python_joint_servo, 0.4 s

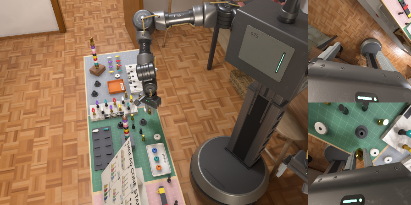R joints 84 43 -119 101 -58 -10 -51, 464 -334 63, 0 0 -100, 29 -96 0, 21. L joints -39 135 41 107 -72 30 142, 484 402 403, 0 0 -100, 0 -100 0, 110. Torso joints 837. Camera 1032 405 1160, -42 -52 -74, -78 63 0
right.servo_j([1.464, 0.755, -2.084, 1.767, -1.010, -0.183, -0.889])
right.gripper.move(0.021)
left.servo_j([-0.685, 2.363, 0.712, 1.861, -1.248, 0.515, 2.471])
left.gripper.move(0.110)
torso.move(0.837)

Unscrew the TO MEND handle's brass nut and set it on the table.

right.servo_j([1.350, 0.731, -2.076, 1.664, -0.927, -0.219, -0.857])
right.gripper.move(0.000)
